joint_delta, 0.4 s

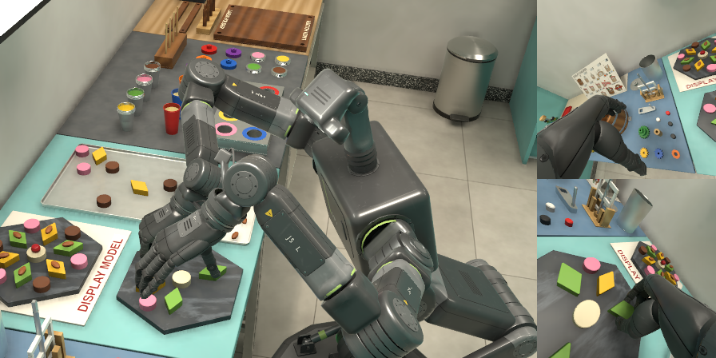R joints 128 27 -104 115 -114 75 -91, 538 -36 35, 0 0 -100, 100 8 0, 15, tips 15 25 124, 15 67 125, 6 43 69, -10 41 61, -21 40 56. L joints 146 54 -83 93 90 -97 39, 546 289 300, 0 0 -100, -100 0 0, 96, tips 15 12 123, 21 -106 124, 4 -106 125, -13 -107 122, -28 -104 102. Torso joints 95. Base. Camera 687 1130 1139, -25 -76 -60, -96 26 7

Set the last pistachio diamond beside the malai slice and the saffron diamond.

R496500497502494499503503t500497500i500502500m500500501r500500500l500500501 B500500500
